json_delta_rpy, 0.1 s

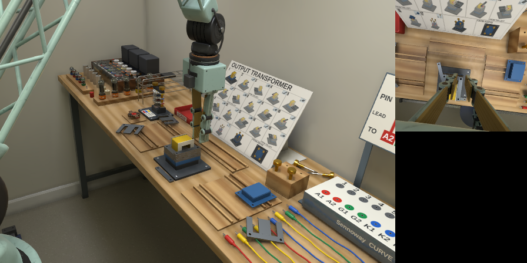R 701 312 124, 1 0 -100, -2 -100 -1, 26. Camera 104 -513 639, 52 73 -45, 83 -56 5

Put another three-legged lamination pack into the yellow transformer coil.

{"arm": {"position": {"x": -2.5, "y": 7.7, "z": 12.8}, "rotation": {"roll": -0.2, "pitch": -0.1, "yaw": 1.0}}}
